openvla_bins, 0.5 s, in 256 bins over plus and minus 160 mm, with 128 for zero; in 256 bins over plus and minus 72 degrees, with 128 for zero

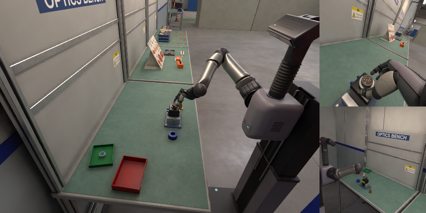R 97 -18 1060, -55 72 42, -10 -56 83, 28, tips 13 10 105, 13 65 106, 5 36 62, -8 34 55. Base. Camera 710, 3 -83 -56

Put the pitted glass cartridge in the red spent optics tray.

127 131 130 128 128 128 51 128 133 128 128 122 128 128 128 128 128 128 128 128 128 128
